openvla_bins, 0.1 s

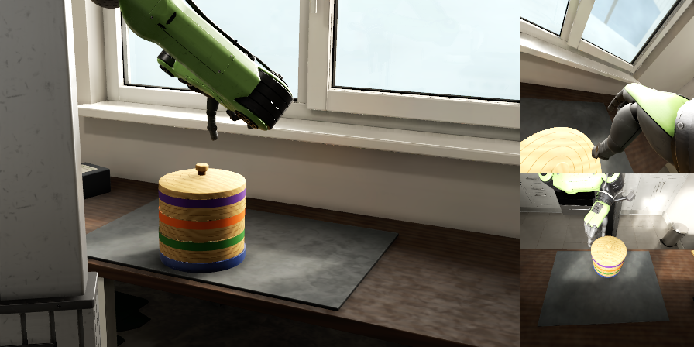R -63 -101 1635, 13 91 40, 87 -29 39, 52, tips 15 1 124, 15 92 126, 7 43 74, -10 40 66. Camera 668, 1 -96 -28

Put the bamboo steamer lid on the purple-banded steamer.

done
